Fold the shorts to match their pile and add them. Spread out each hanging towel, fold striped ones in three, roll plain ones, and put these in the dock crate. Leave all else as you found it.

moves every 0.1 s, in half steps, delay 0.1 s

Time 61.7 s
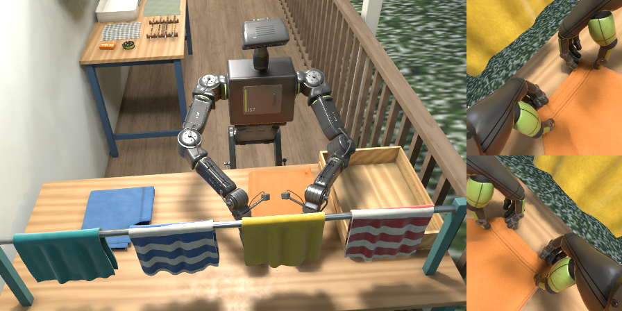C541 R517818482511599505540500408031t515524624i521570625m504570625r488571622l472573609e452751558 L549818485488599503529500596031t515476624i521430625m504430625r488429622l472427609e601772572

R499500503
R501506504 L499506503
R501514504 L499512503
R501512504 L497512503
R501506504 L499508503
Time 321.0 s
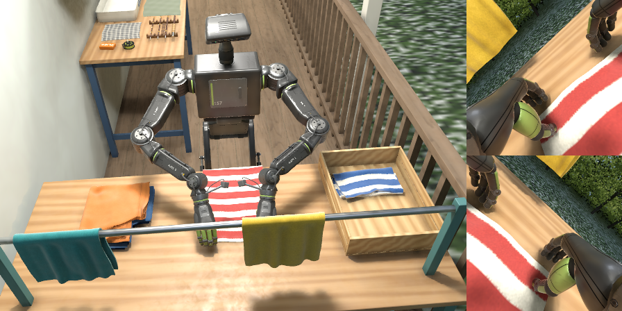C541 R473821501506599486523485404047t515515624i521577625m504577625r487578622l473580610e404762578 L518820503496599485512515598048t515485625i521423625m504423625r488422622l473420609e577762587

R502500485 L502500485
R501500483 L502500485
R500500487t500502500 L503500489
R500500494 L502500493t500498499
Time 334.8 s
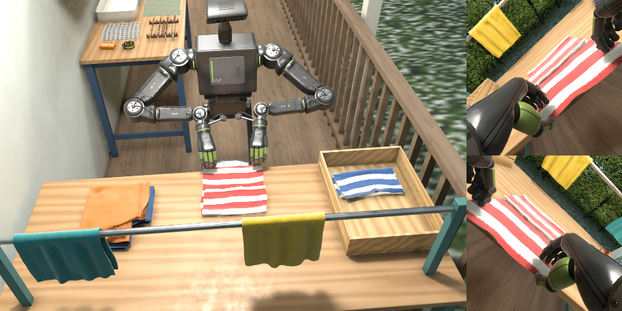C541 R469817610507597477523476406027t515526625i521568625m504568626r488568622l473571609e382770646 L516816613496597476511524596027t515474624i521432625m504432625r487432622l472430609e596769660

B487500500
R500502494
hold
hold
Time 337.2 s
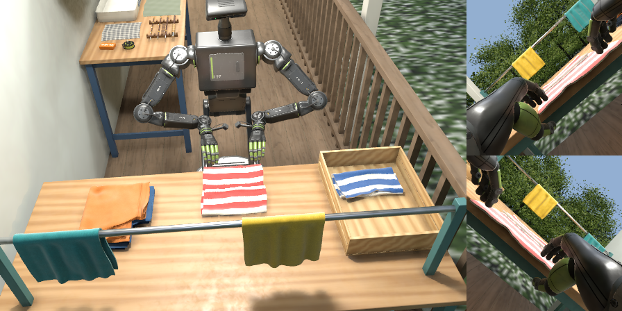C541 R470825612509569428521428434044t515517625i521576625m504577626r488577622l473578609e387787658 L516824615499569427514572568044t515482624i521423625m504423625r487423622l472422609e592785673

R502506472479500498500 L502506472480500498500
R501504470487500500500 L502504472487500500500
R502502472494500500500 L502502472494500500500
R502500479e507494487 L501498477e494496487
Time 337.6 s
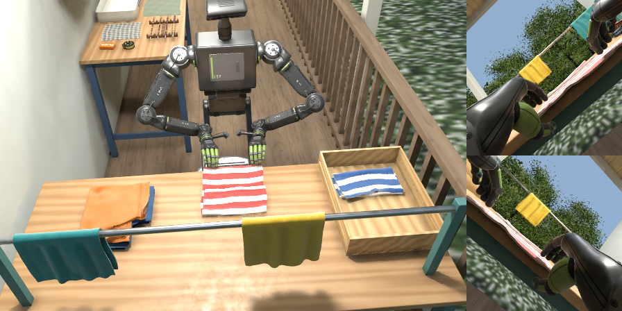C541 R471826605510559420521420444044t515517625i521576625m504577626r488577622l473578609e390788657 L516825608499559419514580559044t515482624i521423625m504423625r487423622l472422609e590787672

R499498484 L502498485498500501500e496494489
R500498492498500501500 L500498494
hold
hold
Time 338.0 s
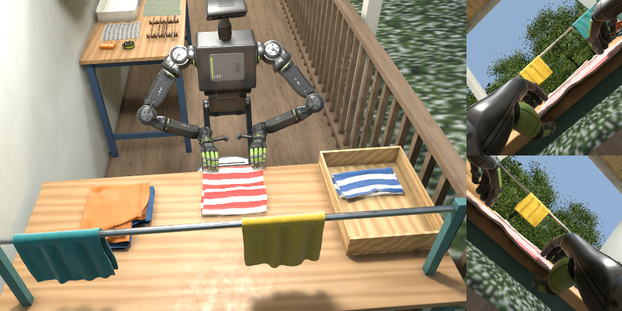C541 R471826602510558419521419445044t515517625i521576625m504577626r488577622l473578609e390788656 L516825605499558419514581558044t515482624i521423625m504423625r487423622l472422609e589786671

L501498502
L501500502
R499504503 L501506502
R499510503 L501510502
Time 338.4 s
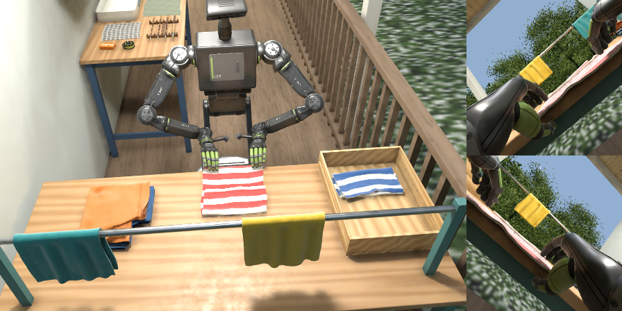C541 R471827602510558419521419445044t515517625i521576625m504577626r488577622l473578609e390788656 L517826605499558419514581558044t515482624i521423625m504423625r487423622l472422609e589786671

R501510502 L499508503
L499506503
R500502500
R498502501 L500502500
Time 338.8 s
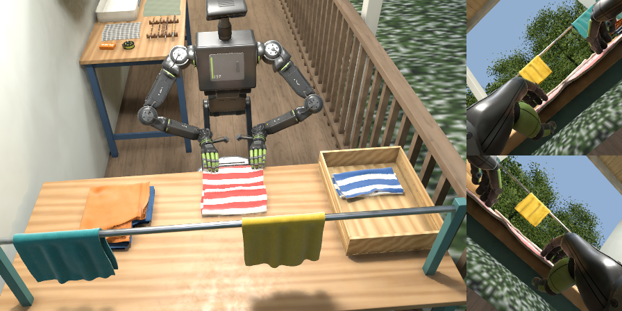C541 R471828602510558419521419445045t515517625i521577625m504577626r488577622l473578609e391789656 L516828605499558419514581558044t515482624i521423625m504423625r487423622l472422609e589787671

R499504503 L500504500
Li500501500
Ri500498500 L501502502
hold
Ri500497500m499499500 Li500503500m500501500
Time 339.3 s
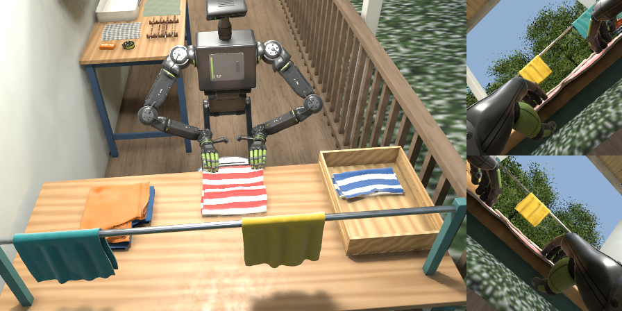C541 R471829602510557419521419445046t515517625i521578625m504577625r488577622l473578609e391789657 L516828605499558419514581557045t515482624i521422626m504423625r487423622l472422609e589788671

Rm499499499
Ri500496500 Lm501501500
R500500506 L500502506i500504499
R499502511m500499500 L499502511m501502500
R498502515i500495500 L500502515i500505499
R498502515 L498502515m500502500
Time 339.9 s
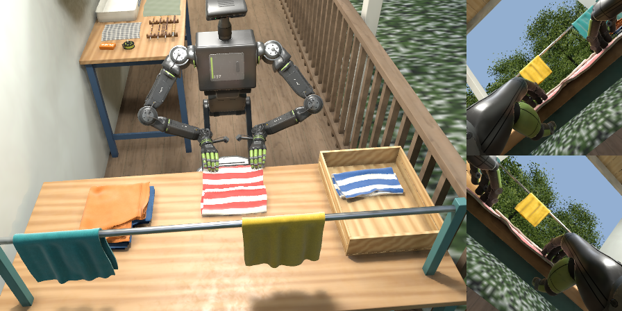C541 R471829604510558419520419445046t515517625i521579626m503577625r488577622l473578609e391789657 L516828606499558418514581557045t515482624i521422625m505423625r487423622l472422609e589788672

R498502515i500494499m501499500 L498502515
R500502515i500493499 L498502515i499506500
R499502511
Ri500493499 L500502506m499502499
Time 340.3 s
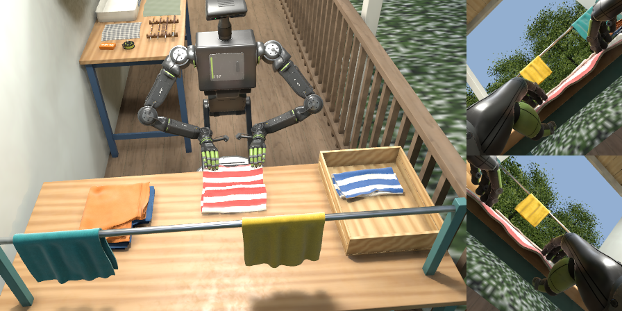C541 R471829606510557419520419445045t515517625i521578625m504577625r488577622l473578609e390790658 L516828609499558418514581557044t515482624i520423625m505423626r487423622l472422609e589788673

Ri500493499
Ri500493499 Li500506500
hold
R500500500t500506500i500498500m500495500r500495500l500494500 L502502499t500495500i501502500m500505500r500505500l500505500
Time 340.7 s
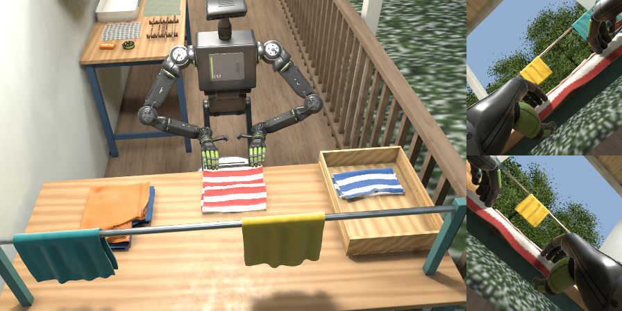C541 R471829606510557419520419445045t515517625i521577625m504576625r488577622l473578609e390790658 L516828609499558418514581557043t515482624i520424626m504424625r487423622l472422609e589789673

R501496496i500499500 L503500495i501500499
R499492490i500501500m500495500r500495500l500494500 L503494491t500495500r500505500l500505500
R500490487502500499500t500505500i500501500m500495500r500495500l500494500 L502492487t500496500m500505500r500505500l500505500
R500488487t500505500m500495500r500495500 L500490487t500496500m500505500r500505500l501505500
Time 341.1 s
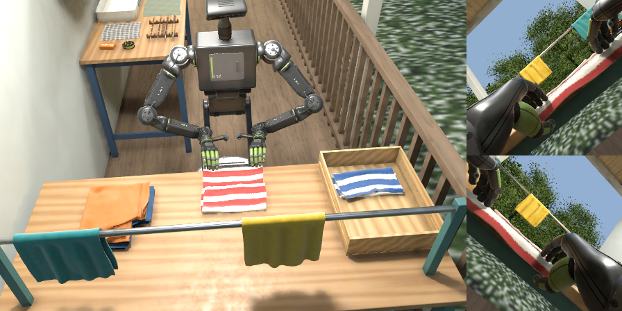C541 R471828605510558419520419445036t515523625i521577625m504571625r488571622l472571609e390789658 L517827607499558419514581557036t515477624i521424625m504429625r487429622l472428609e589788672

R500486492t500505500m500495500r500495500l500495500 L500486492t500496500m500504500r500506500l501505500
R498486494t500505500m500495500r500495500l500495500 L500484494499498498500t500496500i500499501m500504501r500506500l500505500
R499484498t500505500m500495500r500495500 L501484496t500496500m500504501r500506500l500505500
R500484500t500505500m500495500r500495500l500496500 L500482500500500500500t500496500m500505500r500506500l500505500
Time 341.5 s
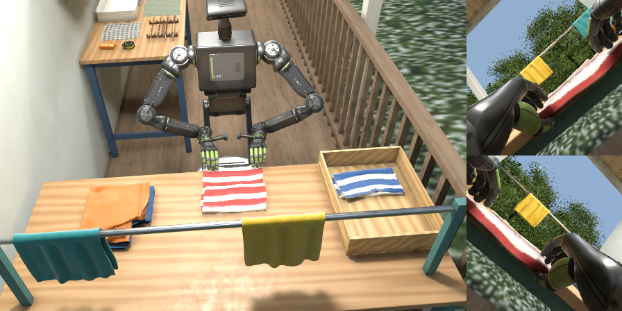C541 R471825603510558419520419444027t515529625i521577625m504565625r488564622l472565609e389788657 L517825606500558419514581558029t515472624i521423626m504434626r487436622l472434609e590787672

R501484502t500505500m500495500r500495500l500496500 L501482502t500495500m500506500r500506500l500505500
R501484504t500505500m500495500r500495500l500496500 L499484504t500496500m500506500r500506500l500505500
R500484506t500505500m500495500r500495500l500496500 L500484506t500496500m500506500r500506500l500505500
R499486509t500505500m500495500r500495500l500496500 L500486508t500496500m500506500r500506500l500506500
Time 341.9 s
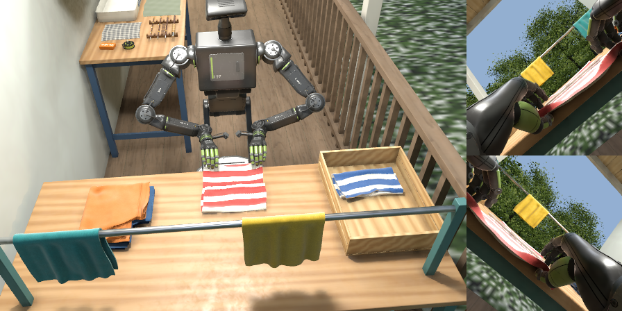C541 R471822603510558419520419444018t515535625i521577625m504559625r488558622l472560609e388787657 L517821606500558419514580558020t515468625i521423626m504441626r487444622l472441609e591786672

Rt500506500m500495500r500495500l500496500 Lt500495500m500506500r500506500l500506500
Rt500506499m500495499r500495500l500496500 Lt500495500m500506500r500506500l500506500
Rt500506499m500494499r500495500l501496500 Lt500495500m500506500r500506499l500506500
R501498502t500508499m500494499r500494500l501495500 Lt500495500m500506500l500505500
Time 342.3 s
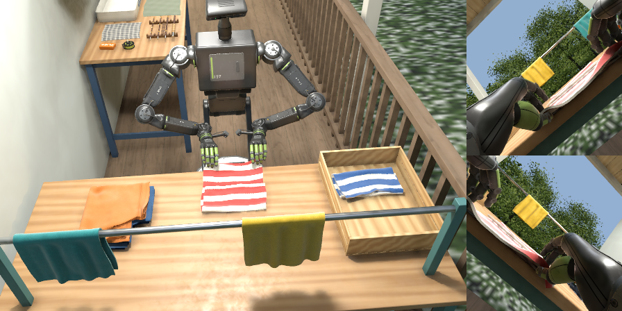C541 R471821604510558419520419444012t515539625i521577625m504556626r488552622l472555609e388787657 L517821607500558419514580558012t515462625i521423626m504448626r487451622l472448610e591786672

Rm500493499r500495500l500495500 Lt500495500m500505499
Rt500506498i500499500m500497498r500508500l499503501 Lt500493500
Rt502521491i500490499m500492496l500509500 Lt500492499
Rt504534482i499482496m501488493 Lt499492499
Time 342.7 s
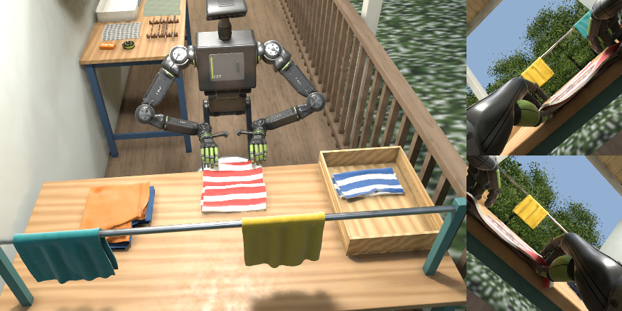C541 R471821604510558419520419444008t516542625i521575625m504556627r488555622l472556610e388787657 L517821607500558419514580558008t516459626i521423626m503449627r487453621l472451610e591786672

Rt505538477i499480495m501485492 Lt500487495i500508499m501507497r500492500l501492500
Rt502529482 Lt501471487i499517496m502511494r500494500l501494500
Lt503460478i499523494m502515492
Rt502525484 Lt502466480i499518495
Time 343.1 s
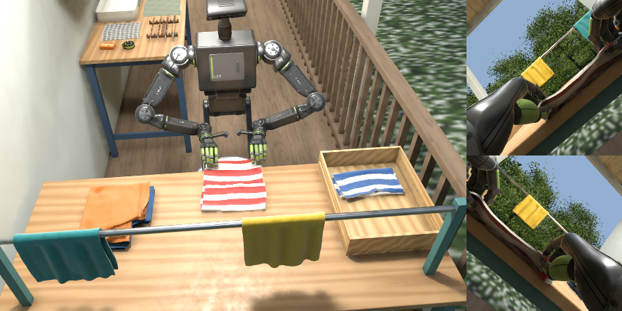C541 R471821604510558419520419444000t518555620i520569624m502553626r488558622l472561609e388787657 L517821607500558419514580558000t519448622i521433624m504450627r487447621l473445610e591786672

Rl500499500 Lm501514492
hold
hold
Lr500501500l500501500
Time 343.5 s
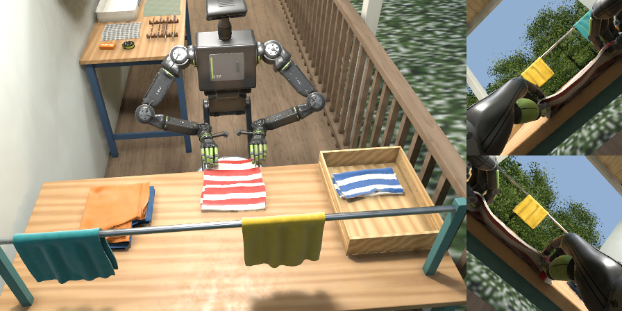C541 R471821604510558419520419444000t518555620i520570624m502553626r488558622l472560609e388787657 L517821607500558419514580558000t520445622i520432625m504454625r487447621l473445610e591786672

hold
R500494500503500501500 L500492500
R499484498504500501500e497486490 L499484498502500499500e503488491
R500472492506500500500 L500472492506500500500
R500464485508500500500m503488494 L499462484509500501500
